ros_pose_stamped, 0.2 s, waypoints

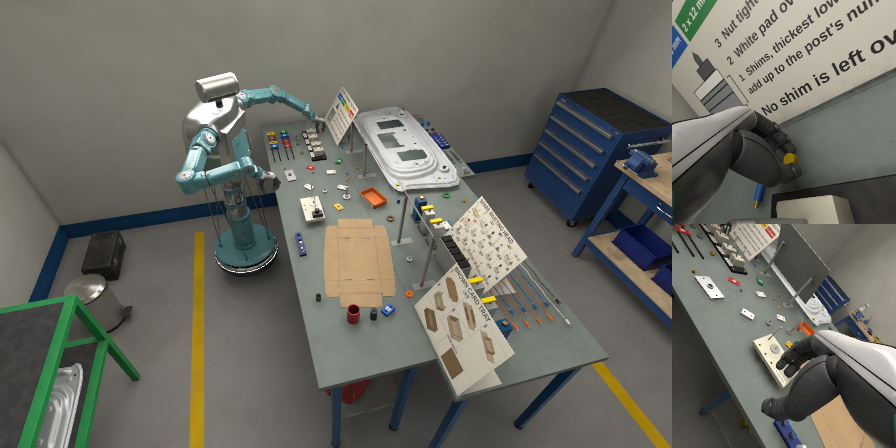R 411 -335 249, -1 0 -100, 70 71 -1, 45, tips 15 17 125, 24 76 125, 6 77 125. L 436 708 15, 0 -1 -100, -66 -75 1, 14, tips 16 -32 125, 24 -61 125, 6 -60 125. Base. Camera 1052 -1784 1466, -14 71 -69, 98 20 0
right_pose: {position: {x: 0.4110, y: -0.3351, z: 0.2488}, orientation: {x: -0.378, y: -0.926, z: 0.003, w: 0.003}}
right_gripper: {position: 0.0451}
right_thumb: {thumb_x: 0.0153, thumb_y: 0.0166, thumb_z: 0.1246}
right_index: {index_x: 0.0243, index_y: 0.0763, index_z: 0.1254}
right_middle: {middle_x: 0.0061, middle_y: 0.0771, middle_z: 0.1254}
left_pose: {position: {x: 0.4362, y: 0.7082, z: 0.0150}, orientation: {x: 0.935, y: -0.355, z: 0.001, w: 0.003}}
left_gripper: {position: 0.0138}
left_thumb: {thumb_x: 0.0155, thumb_y: -0.0317, thumb_z: 0.1249}
left_index: {index_x: 0.0238, index_y: -0.0610, index_z: 0.1253}
left_middle: {middle_x: 0.0059, middle_y: -0.0601, middle_z: 0.1255}
base: {forward: 0.0000, left: 0.0000, turn_left: 0.000}

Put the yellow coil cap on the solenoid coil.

right_pose: {position: {x: 0.4113, y: -0.3346, z: 0.2488}, orientation: {x: -0.378, y: -0.926, z: 0.003, w: 0.003}}
right_gripper: {position: 0.0454}
right_thumb: {thumb_x: 0.0155, thumb_y: 0.0170, thumb_z: 0.1246}
right_index: {index_x: 0.0243, index_y: 0.0764, index_z: 0.1253}
right_middle: {middle_x: 0.0061, middle_y: 0.0772, middle_z: 0.1253}
left_pose: {position: {x: 0.4360, y: 0.7087, z: 0.0131}, orientation: {x: 0.935, y: -0.355, z: 0.000, w: 0.003}}
left_gripper: {position: 0.0000}
left_thumb: {thumb_x: 0.0155, thumb_y: -0.0387, thumb_z: 0.1223}
left_index: {index_x: 0.0237, index_y: -0.0593, index_z: 0.1244}
left_middle: {middle_x: 0.0059, middle_y: -0.0566, middle_z: 0.1236}
base: {forward: -0.0001, left: 0.0000, turn_left: 0.000}
